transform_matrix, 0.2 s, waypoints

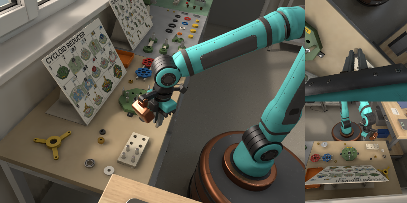R 530 191 811, 0 1 -100, -80 60 0, 11. Camera 461 851 1465, 11 -76 -64, -97 -23 10
matrix: -0.601 -0.799 0.001 0.530 -0.799 0.601 0.007 0.191 -0.006 0.004 -1.000 0.811; gripper: 0.011

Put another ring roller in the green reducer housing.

matrix: -0.551 -0.834 -0.005 0.540 -0.834 0.551 0.000 0.125 0.003 0.004 -1.000 0.813; gripper: 0.000
